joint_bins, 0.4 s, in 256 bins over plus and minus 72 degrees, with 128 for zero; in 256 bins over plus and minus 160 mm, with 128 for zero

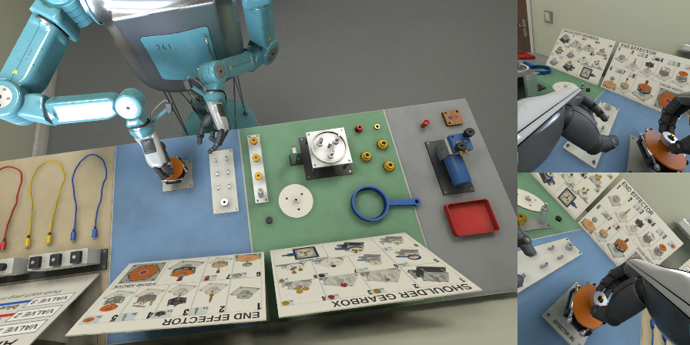R joints 89 38 -99 126 39 -82 92, 453 -106 919, 0 1 -100, 100 5 0, 22, tips 15 29 124, 24 66 124, 6 66 125. L joints 1 9 -46 133 -35 -70 101, 408 18 921, 51 -64 -57, -78 -62 0, 18, tips 15 -24 124, 15 -71 126, 6 -44 74. Torso joints 301. Base. Camera 817 157 1734, -33 1 -94, 17 98 -5

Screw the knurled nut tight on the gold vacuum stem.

129 104 129 109 148 89 189 19 128 128 128 128 128 128 128 128 128 128 128 128 127 128 129 128 49 128 128 128 128 128 128 128 128 128 129 128 128 128
